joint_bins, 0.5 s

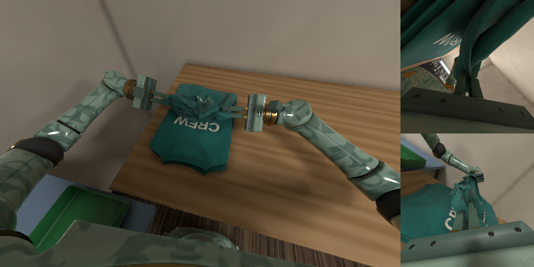R joints 56 39 -53 101 -70 48 -125, 518 -17 124, 8 99 -14, 71 4 71, 7. L joints 55 42 -37 79 -75 96 24, 537 167 126, -12 -98 -13, 68 -18 71, 8. Torso joints 225. Base. Head 9 54. Camera 189 11 448, 58 9 -81, 15 -99 0

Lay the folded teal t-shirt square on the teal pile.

131 133 117 136 113 139 106 12 123 137 121 142 118 133 98 13 128 128 128 128 128 128
